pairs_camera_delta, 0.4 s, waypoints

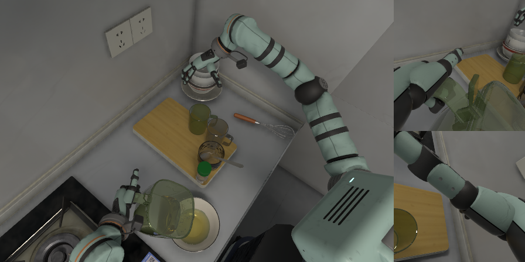R 10 -166 781, -9 53 85, -99 8 -15, 73, tips 103 4 28, 18 89 104, 3 90 105. L -127 159 609, 60 0 80, 62 63 -47, 0, tips 55 -80 67, 19 -38 51, 4 -39 47. Camera 796, 9 -52 -85

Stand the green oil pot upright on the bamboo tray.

R: position x=+0 y=+0 z=+0 rotation rx=-0.1 ry=-0.2 rz=+0.0 grip=-1 thumb thumb_x=+0 thumb_y=+0 thumb_z=+0 index index_x=+0 index_y=+0 index_z=+0 middle middle_x=+0 middle_y=+0 middle_z=+0 | L: position x=-9 y=-1 z=+23 rotation rx=-1.5 ry=+12.8 rz=-10.3 thumb thumb_x=+0 thumb_y=+0 thumb_z=+0 index index_x=+0 index_y=-2 index_z=-4 middle middle_x=+0 middle_y=-3 middle_z=-4
